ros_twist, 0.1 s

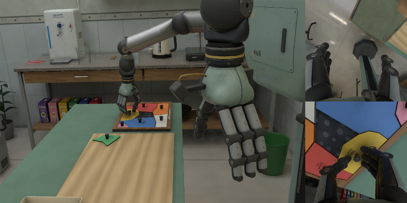R 410 -690 33, 0 -2 -100, 94 34 -1, 26, tips 0 -22 145, 23 21 147, 0 22 147, -23 21 147. L 422 296 315, 0 0 -100, 14 -99 0, 126, tips 0 76 145, 23 -74 147, 0 -74 147, -23 -74 147. Base. Camera 650 734 570, -23 -92 -33, -97 26 -4

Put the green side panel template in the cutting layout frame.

right_twist: {linear: {x: -0.002, y: -0.002, z: 0.033}, angular: {x: 0.00, y: 0.00, z: 0.00}}
right_gripper: {position: 0.028}
right_thumb: {thumb_x: 0.000, thumb_y: -0.014, thumb_z: 0.000}
right_index: {index_x: 0.000, index_y: 0.020, index_z: 0.004}
right_middle: {middle_x: 0.000, middle_y: 0.000, middle_z: 0.000}
right_ring: {ring_x: 0.000, ring_y: 0.018, ring_z: 0.004}
left_twist: {linear: {x: 0.000, y: 0.000, z: 0.000}, angular: {x: 0.00, y: 0.00, z: 0.00}}
left_gripper: {position: 0.126}
left_thumb: {thumb_x: 0.000, thumb_y: 0.000, thumb_z: 0.000}
left_index: {index_x: 0.000, index_y: 0.000, index_z: 0.000}
left_middle: {middle_x: 0.000, middle_y: 0.000, middle_z: 0.000}
left_ring: {ring_x: 0.000, ring_y: 0.000, ring_z: 0.000}
cmd_vel: {linear: {x: 0.000, y: 0.000}, angular: {z: 0.00}}
